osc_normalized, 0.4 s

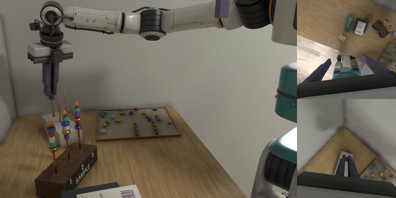R 407 -746 133, 2 -26 -97, -100 -6 0, 11. L 369 -51 403, 0 0 -100, 0 -100 0, 128. Base. Camera 770 158 416, -63 -71 -32, -75 66 0

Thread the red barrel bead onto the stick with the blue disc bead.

[0.000, 0.002, 0.003, 0.000, 0.000, 0.000, 0.56, 0.000, 0.000, 0.000, 0.000, 0.000, 0.000, -1.00, 0.000, 0.000, 0.000]
